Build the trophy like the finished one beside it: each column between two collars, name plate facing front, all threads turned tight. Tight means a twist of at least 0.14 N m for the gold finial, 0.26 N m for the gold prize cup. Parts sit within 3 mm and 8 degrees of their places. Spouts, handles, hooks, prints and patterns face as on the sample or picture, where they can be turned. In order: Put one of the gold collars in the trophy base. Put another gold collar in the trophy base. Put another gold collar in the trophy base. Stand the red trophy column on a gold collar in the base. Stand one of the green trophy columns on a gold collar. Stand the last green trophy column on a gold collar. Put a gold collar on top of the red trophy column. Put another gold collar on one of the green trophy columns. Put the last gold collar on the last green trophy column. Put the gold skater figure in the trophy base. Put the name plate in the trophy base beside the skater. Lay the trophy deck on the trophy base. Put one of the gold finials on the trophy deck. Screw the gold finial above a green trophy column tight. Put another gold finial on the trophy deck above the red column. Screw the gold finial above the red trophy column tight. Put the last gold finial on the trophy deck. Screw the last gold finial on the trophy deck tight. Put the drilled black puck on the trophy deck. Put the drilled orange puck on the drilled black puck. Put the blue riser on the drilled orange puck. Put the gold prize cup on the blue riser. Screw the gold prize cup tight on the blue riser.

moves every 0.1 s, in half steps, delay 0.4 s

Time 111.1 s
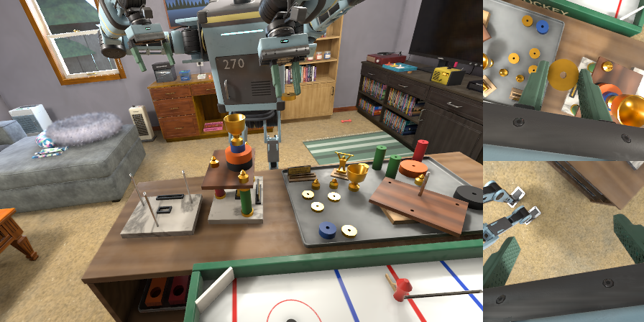C532 R424530464520596483441498419110e361509520 L523542387505587451401500488034e586486454

B504494499
L498500500 B508488497
B513482495
B517477494
L496502497 B520472493
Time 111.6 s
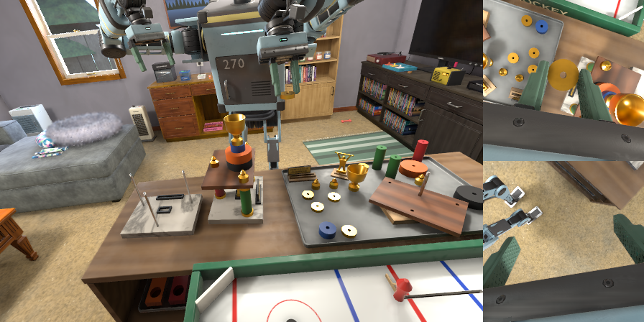C532 R424530464520596483441498419110e361509520 L523542387505587451401499488034e585485454

B522468492
B523466491
B525464490
B525464490
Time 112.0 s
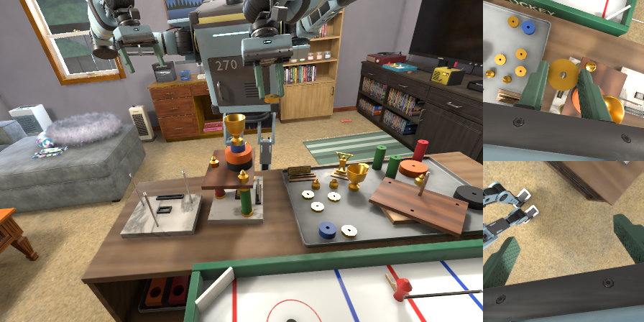C532 R414530460520596483440498420110e353509518 L511542382504587451401499490034e576485449

B525465491
B523467492
B521470492
B518474493
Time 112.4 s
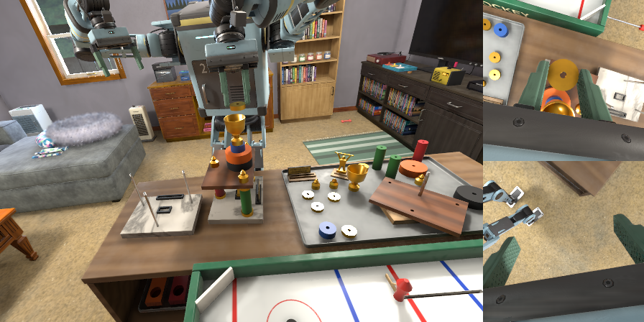C532 R395530455520596482438498422110e336509514 L490542374503587451400500493034e558485440

B514479495
B511485496
B507491497
hold
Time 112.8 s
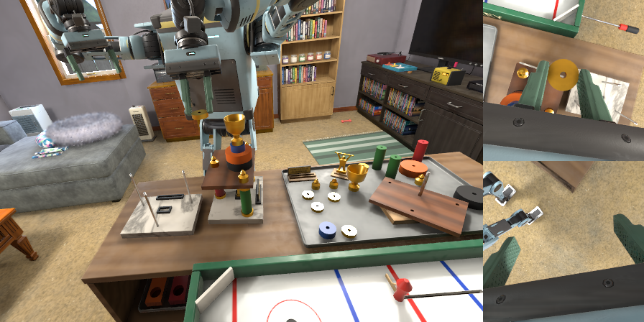C532 R377530450519596482436498423110e320509510 L471542367502587451400500495034e539485431

hold
hold
hold
hold
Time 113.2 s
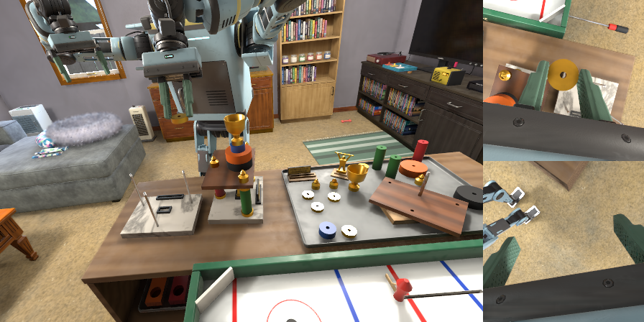C532 R370531448519596482435499424110e312509509 L462542364502587451400500496034e530485426

hold
hold
hold
L486510501
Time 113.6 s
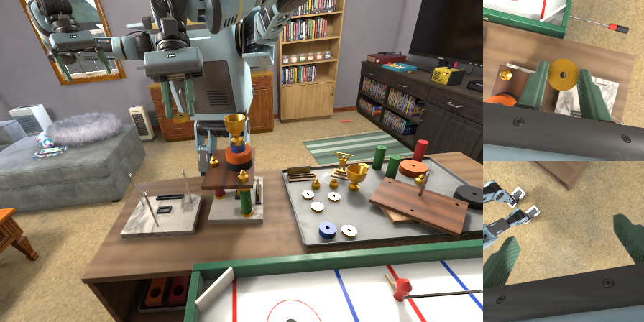C532 R371530448519596482435498424110e312509509 L463542364501587451400500496034e530485426

L470524501
L452538502
L440546501
L430554502
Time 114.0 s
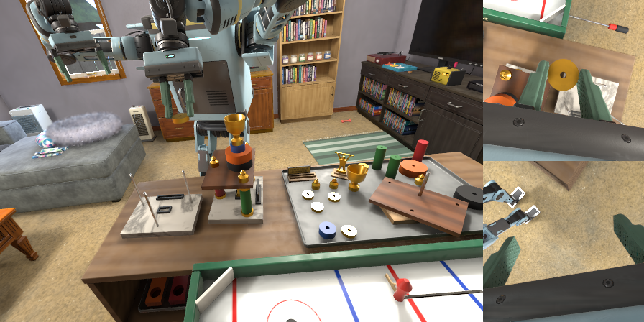C532 R371530448519596482435498424110e312509509 L463542364501587451400500496034e530485426

L424558501e427528489
L424560501
L425564503
L433572504
